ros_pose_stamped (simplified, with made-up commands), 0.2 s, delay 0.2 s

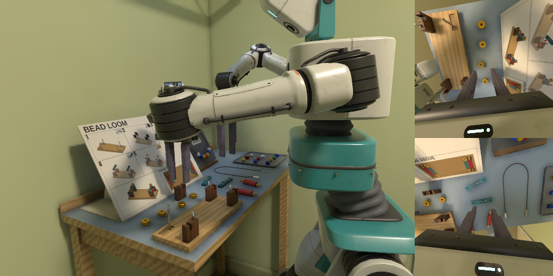R 350 -180 122, 0 0 -100, -55 -84 0, 43. L 459 36 91, -1 0 -100, 96 -27 -1, 41. Base. Camera 165 774 358, 26 -95 -18, -97 -26 -4
right_pose: {position: {x: 0.3497, y: -0.1800, z: 0.1225}, orientation: {x: -0.958, y: 0.285, z: 0.000, w: 0.001}}
right_gripper: {position: 0.0432}
left_pose: {position: {x: 0.4594, y: 0.0355, z: 0.0913}, orientation: {x: -0.797, y: -0.604, z: 0.003, w: 0.005}}
left_gripper: {position: 0.0415}
base: {forward: 0.0000, left: 0.0000, turn_left: 0.000}

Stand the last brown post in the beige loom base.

right_pose: {position: {x: 0.3497, y: -0.1800, z: 0.1225}, orientation: {x: -0.958, y: 0.285, z: 0.001, w: 0.001}}
left_pose: {position: {x: 0.4817, y: -0.0023, z: 0.0748}, orientation: {x: -0.796, y: -0.605, z: 0.001, w: 0.000}}
base: {forward: -0.0001, left: 0.0000, turn_left: 0.000}
